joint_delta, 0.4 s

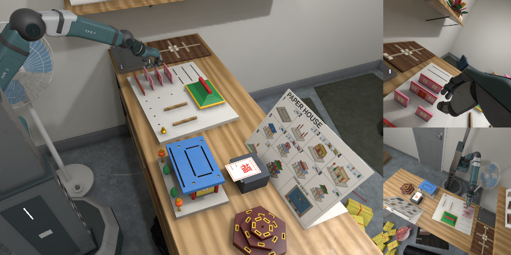R joints 80 42 80 17 22, 207 -692 170, 24 -6 -97, -13 -99 3, 16, tips 16 31 125, 24 62 125, 6 62 126. Torso joints 611. Base. Camera -874 -248 928, 59 -37 -72, -52 -85 1

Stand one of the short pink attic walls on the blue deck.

R500501499500500499t500500500i500500500m500500500 B518500512
